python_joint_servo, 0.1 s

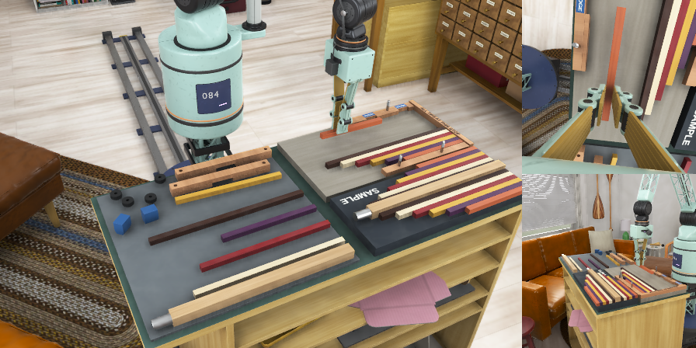R joints -24 34 125 -5 21 -66, 594 240 92, 1 -3 -100, 100 8 1, 14. Torso joints 100. Camera 1735 -456 927, -74 29 -61, 37 93 0
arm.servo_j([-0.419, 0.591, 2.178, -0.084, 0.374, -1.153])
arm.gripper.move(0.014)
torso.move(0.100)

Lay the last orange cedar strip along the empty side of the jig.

arm.servo_j([-0.496, 0.601, 2.154, -0.026, 0.387, -1.131])
arm.gripper.move(0.008)
